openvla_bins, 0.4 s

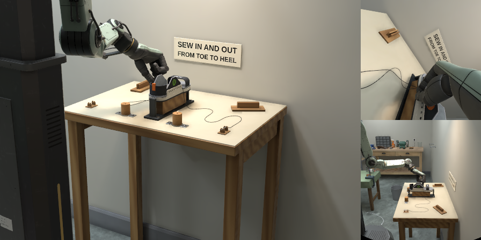R -81 -131 1886, 41 90 13, 58 -37 73, 0, tips 18 46 149, 22 64 151, 8 53 84, -14 50 75. Base. Camera 1380, 1 -95 -33

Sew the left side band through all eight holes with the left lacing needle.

128 128 128 128 128 128 6 128 119 129 126 140 129 128 128 132 128 128 131 128 128 128
